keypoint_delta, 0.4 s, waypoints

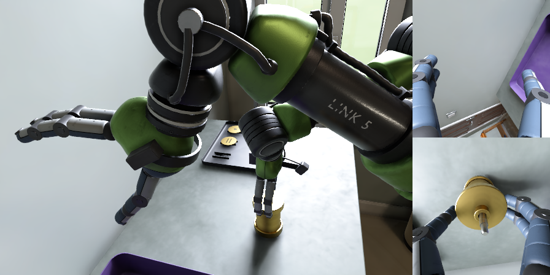R 95 500 506, -3 100 -5, -40 -6 -92, 68, tips 0 -43 145, 12 42 147, -12 42 147. L -170 192 262, -88 46 15, 45 89 -8, 126, tips 0 75 145, 12 -74 147, -12 -74 147. Base. Camera 598, -6 51 86, 99 12 0

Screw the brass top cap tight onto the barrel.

R502503494533498438457500586t500536491i500471494m500471494 L499500500 B500500500
